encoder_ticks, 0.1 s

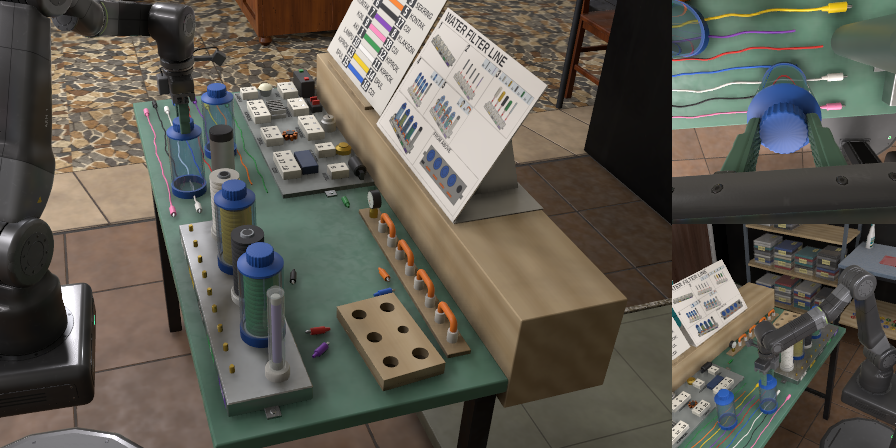R joints -59 33 76 0 70 54, 385 413 171, 0 1 -100, 8 -100 -1, 43. Torso joints 395. Base. Camera 330 -1166 957, 21 80 -56, 97 -23 2
1379,2429,2911,2049,2846,2668,43,395,0,0,2048

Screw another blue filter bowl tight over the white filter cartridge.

1379,2426,2908,2049,2853,2667,34,395,0,0,2048
